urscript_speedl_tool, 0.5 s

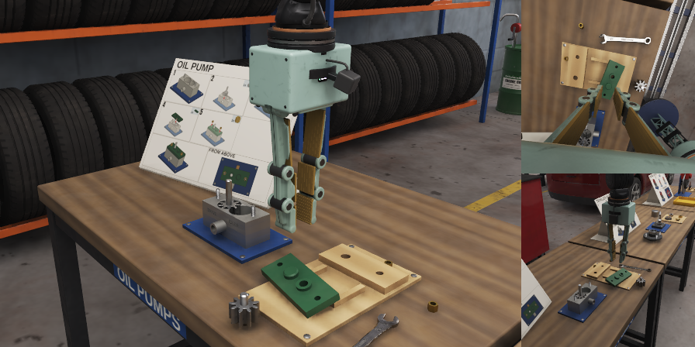R 51 327 730, -1 100 1, -73 0 -68, 30. Base. Camera 467, 0 34 94, 100 1 0

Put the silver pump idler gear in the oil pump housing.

speedl(in_tool([0.001, -0.001, 0.000, 0.00, 0.00, 0.00]), a=5)
rq_move(212)
set_base([-0.110, 0.166, -0.387])
